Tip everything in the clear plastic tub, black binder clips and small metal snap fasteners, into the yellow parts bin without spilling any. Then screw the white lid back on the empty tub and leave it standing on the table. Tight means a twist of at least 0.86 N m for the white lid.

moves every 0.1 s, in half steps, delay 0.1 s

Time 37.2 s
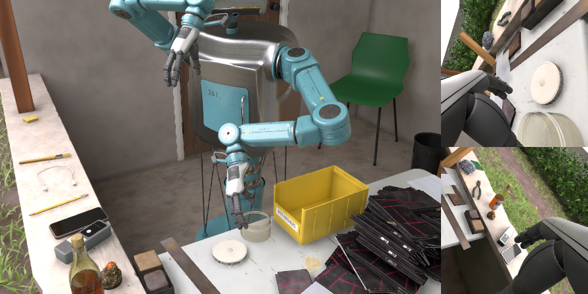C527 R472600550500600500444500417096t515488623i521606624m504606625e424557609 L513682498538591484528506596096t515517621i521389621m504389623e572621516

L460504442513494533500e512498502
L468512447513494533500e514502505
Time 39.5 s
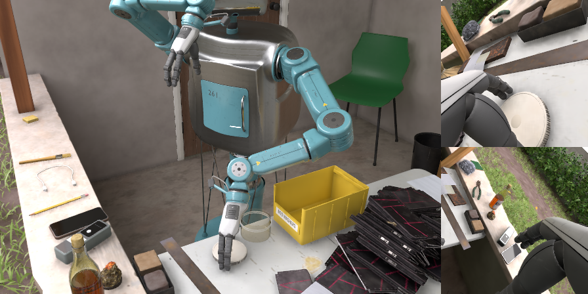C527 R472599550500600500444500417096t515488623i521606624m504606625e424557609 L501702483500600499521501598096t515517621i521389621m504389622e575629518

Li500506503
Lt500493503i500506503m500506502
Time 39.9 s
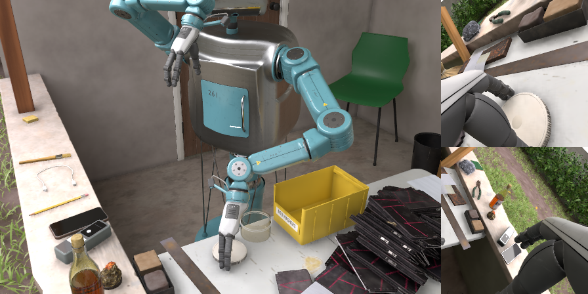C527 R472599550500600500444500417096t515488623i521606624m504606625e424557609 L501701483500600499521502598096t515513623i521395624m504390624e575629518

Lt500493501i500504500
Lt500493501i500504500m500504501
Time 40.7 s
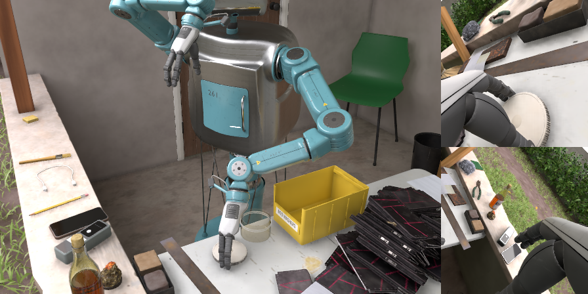C527 R472599550500600500444500417096t515488623i521606624m504606625e424557609 L501701483500600499521501598096t515509624i521400626m504392624e575628518

L504454502500496500500
L506434506500490500500t501480502i499516501m500504501
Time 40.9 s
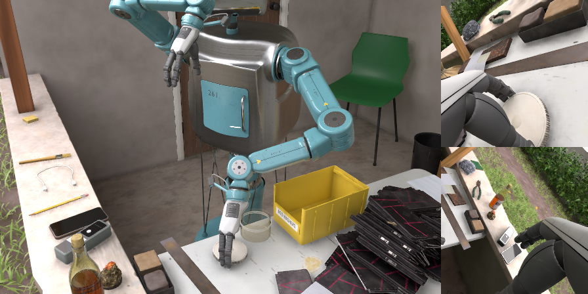C527 R472600550500600500444500417096t515488623i521606624m504606625e424557609 L501700483500600500521500598092t515506625i522401626m504396625e575628518

L519426521500482500500i499518502m500503501
L533430535502476500500
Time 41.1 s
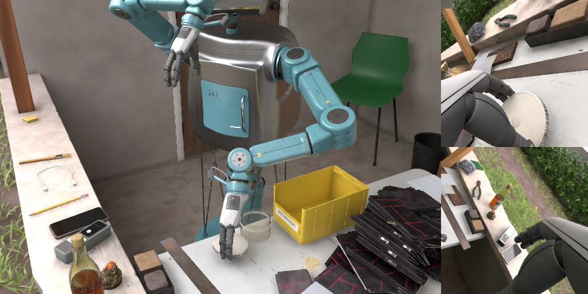C527 R472599550500600500444500417096t515488623i521606624m504606625e424557609 L501695484500600499519501598090t515504625i522401625m504398625e577625518

L548456552502472500500e532478505
L560482562500472500500
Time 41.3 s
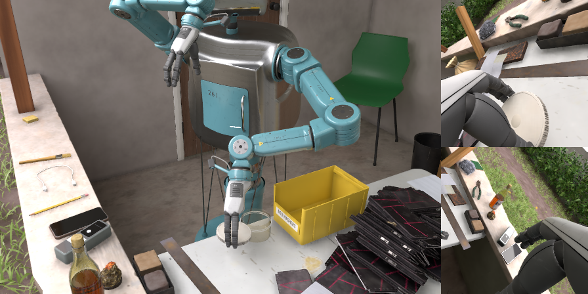C527 R472599550500600500444500417096t515488623i521606624m504606625e424557609 L505685487500600500509501600089t515504625i522401625m504399626e580623518

L560498562500476500500
L552506556502480498500
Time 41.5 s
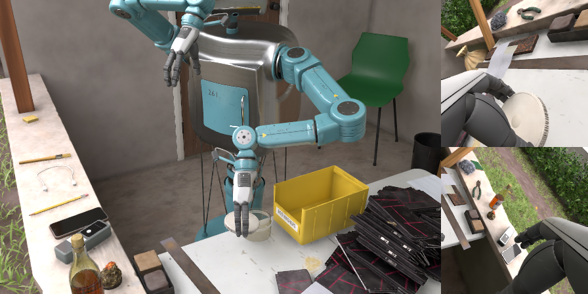C527 R472599550500600500444500417096t515488623i521606624m504606625e424557609 L511683494499600499499501600089t515504625i522401625m504399626e584621519

L538506541502486498500
L525502527500492500500
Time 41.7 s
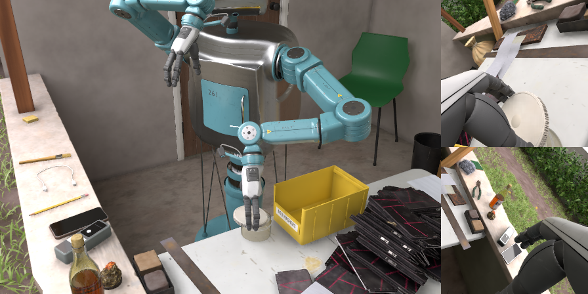C527 R472600550500600500444500417096t515488623i521606624m504606625e424557609 L517683500499600500491500600089t515504625i522402625m504399626e587622520

L512500512
hold
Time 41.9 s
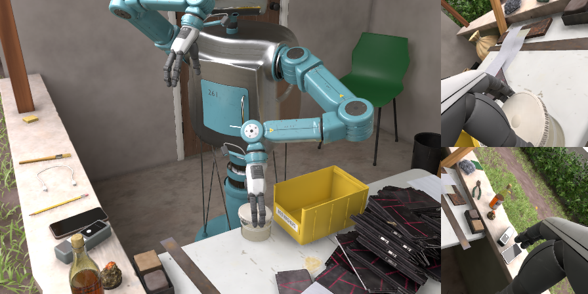C527 R472600550500600500444500417096t515488623i521606624m504606625e424557609 L520683503499600499488501599089t515504625i522402625m504399626e589622521

hold
L498506504502500488500
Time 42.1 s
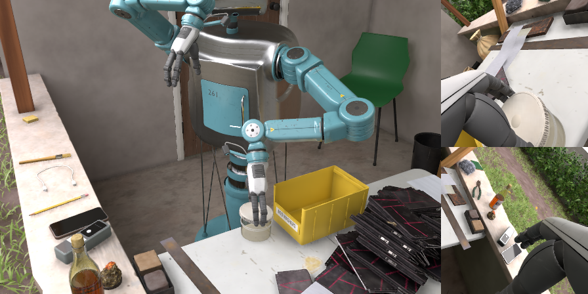C527 R472599550500600500444500417096t515488623i521606624m504606625e424557609 L520683503499600499488501599089t515504625i522402625m504399626e589622521

L496510508505500478500
L496512506
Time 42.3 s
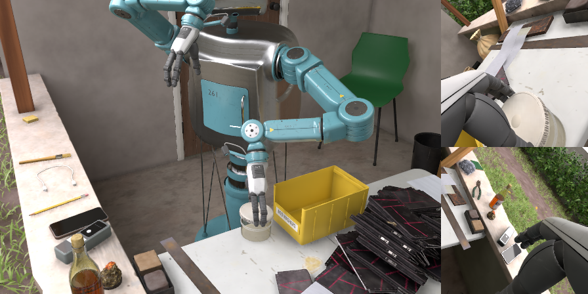C527 R472599550500600500444500417096t515488623i521606624m504606625e424557609 L520684504502600500488500599089t515504625i522402625m504399626e588622521

L500514502502500494500t502482502
L502514500
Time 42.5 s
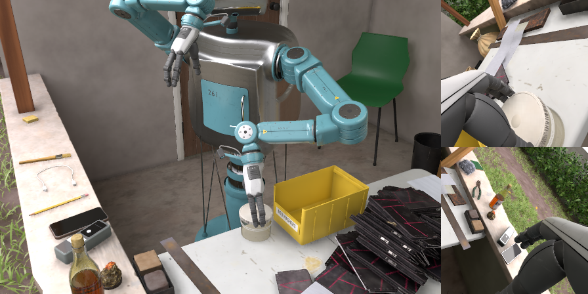C527 R472600550500600500444500417096t515488623i521606624m504606625e424557609 L520685504509600502488500599089t515504625i522402625m504399626e584624520

L500512500
L498508500
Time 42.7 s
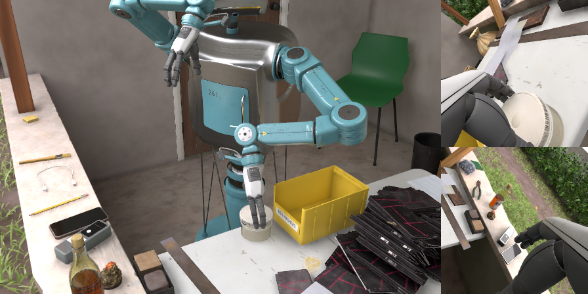C527 R472599550500600500444500417096t515488623i521606624m504606625e424557609 L520686504510600502488499599089t515504625i522402625m504399626e584624520

hold
hold
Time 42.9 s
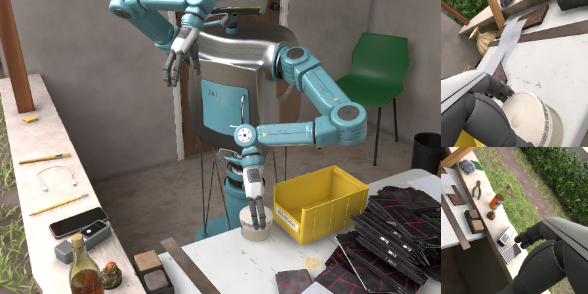C527 R472599550500600500444500417096t515488623i521606624m504606625e424557609 L520687504510600502488500599089t515504625i521402625m504399626e584625520

hold
R498514500498500496500 L502504500t501491501i499509501m500501500
R498532498494498490500 L504506500500500502500t501500500i501500500m500501500
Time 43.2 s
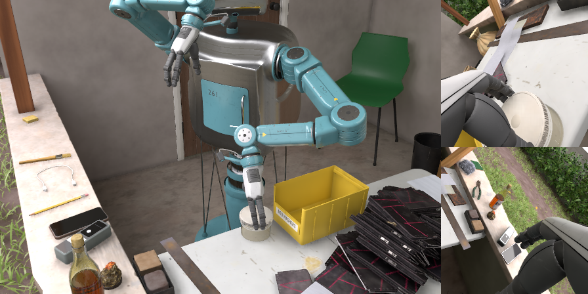C527 R472599550500600500444500417096t515488623i521606624m504606625e424557609 L520687504510600502488500599089t515504625i521402625m504399626e584625520

R498558494491496480500 L506508500498500510500t500501500i500499500m500499500
R500582490487496473500 L508508502497500518500t499497501i500504501m501500500
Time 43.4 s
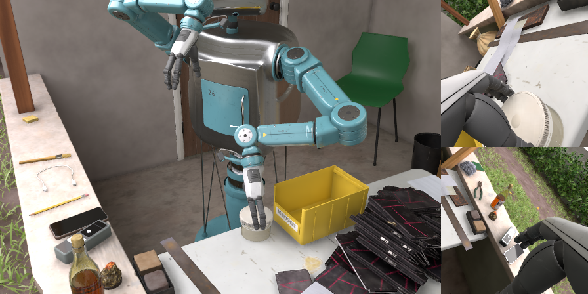C527 R472603550503600498444500417096t515488623i521606624m504606625e422559609 L520687504509600501488500599090t516505625i521401625m504399626e584625520

R505600482485496469500 L506508502497500516500t499488502i499510502m500502500
R509606474483494467500 L502506500t500480502i499515502m500506500
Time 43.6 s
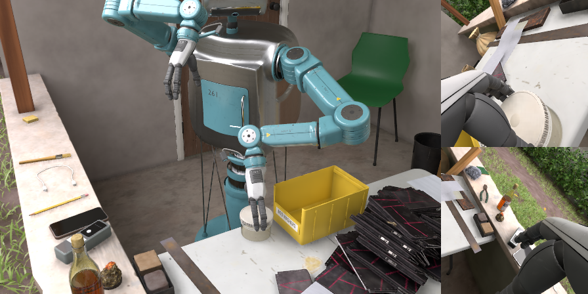C527 R473611549513599494446502416096t515488623i521606624m504606625e416564609 L521688504503600500488500599093t516507624i522400625m504398626e588624521

R513608470483494467500 Lt501477502i499516502m500507500
R519608467485494467500 L502506500
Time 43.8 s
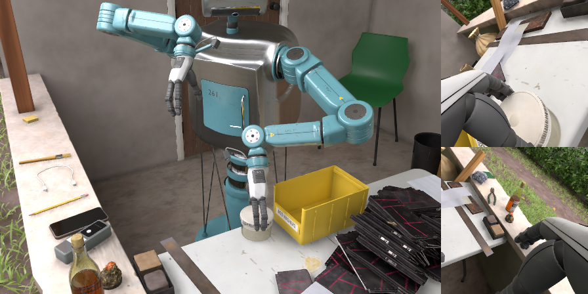C527 R474622546524596488448503415096t515488623i521606624m504606625e411573608 L521688504500600499488500599090t515505625i522401625m504399625e589624522

R525606461485494467500 L502512500500508500500i499516502e504494500
R528604457485494469500 L502518500500518500500
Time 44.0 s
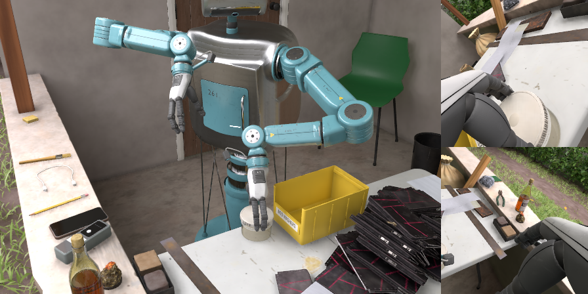C527 R476633542536592484450504414096t515488623i521606624m504606625e407583606 L521688504500600499488501599089t515504625i522401625m504400625e589624522

R528602455485494469500 L502516500502538498500
R530602451485496469500 L502516500502558498500
